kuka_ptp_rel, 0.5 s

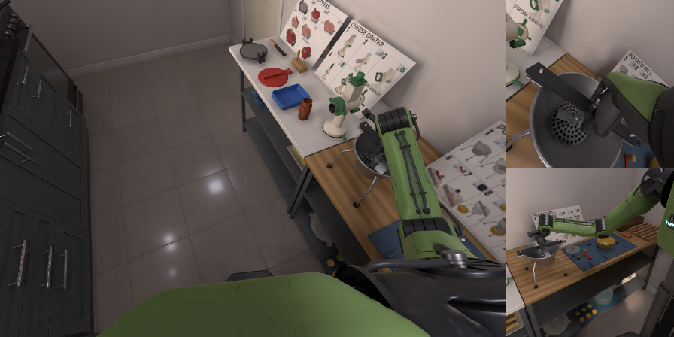R joints 18 38 87 -92 65, 500 -506 1049, -2 -4 -100, 29 -96 3, 12, tips 18 28 106, 17 67 109, 7 44 64, -10 33 67. Torso joints 893. Base. Camera 118 -7 1633, 52 -5 -85, -10 -99 0

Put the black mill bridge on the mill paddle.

PTP_REL {A1 -0.36, A2 -0.01, A3 -0.16, A4 0.58, A5 0.31}
GRIP(14.5)
SET_thumb({thumb_x -0.2, thumb_y -10.8, thumb_z 3.5})
SET_index({index_x -0.7, index_y 10.0, index_z 2.6})
